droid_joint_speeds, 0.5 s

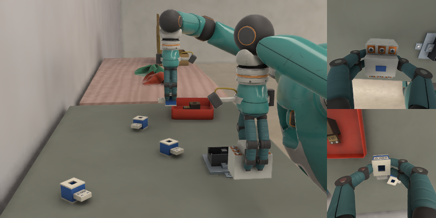R joints 137 63 -80 99 112 -95 -20, 500 -114 953, 0 0 -100, 4 100 0, 29, tips 0 -23 145, 12 23 146, -12 23 146. L joints 16 97 46 114 -73 116 -52, 366 431 949, -1 2 -100, 5 -100 -2, 47, tips 0 32 145, 12 -32 146, -12 -32 146. Torso joints 324. Base. Camera 543 1149 1237, -1 -97 -26, -100 2 -1

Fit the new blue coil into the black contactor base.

[0.13, -0.53, 0.01, -0.10, 0.05, 0.09, 0.38, 0.88, 0.000, 0.000, 0.000, 0.000, 0.000, 0.000, 0.000, 0.000, 0.000, 0.00, 0.00, 0.00, 0.00, 0.00, 0.00, 0.00, 0.75, 0.000, 0.000, 0.000, 0.000, 0.000, 0.000, 0.000, 0.000, 0.000, -0.001, 0.000, 0.000, 0.000]
